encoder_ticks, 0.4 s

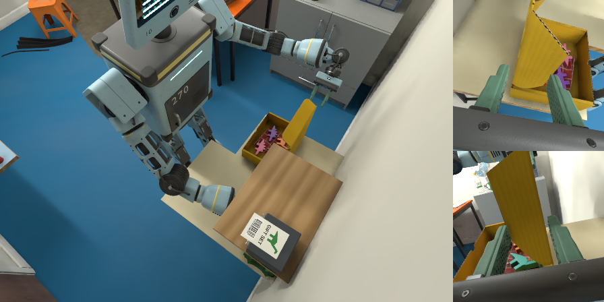R joints 50 12 -43 48 -50 71 -102, 519 -2 944, -3 100 1, 100 3 -1, 46. L joints 50 43 -19 60 -79 98 -86, 505 367 992, 5 -82 -56, -100 -6 1, 46. Torso joints 515. Base. Camera 639 -453 1936, -30 35 -89, 80 59 -3
2618,2185,1558,2595,1485,2857,886,46,2615,2540,1837,2727,1147,3168,1069,46,515,0,0,2048

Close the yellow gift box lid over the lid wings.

2622,2173,1555,2586,1482,2851,885,46,2611,2536,1835,2742,1145,3158,1083,49,515,0,0,2048
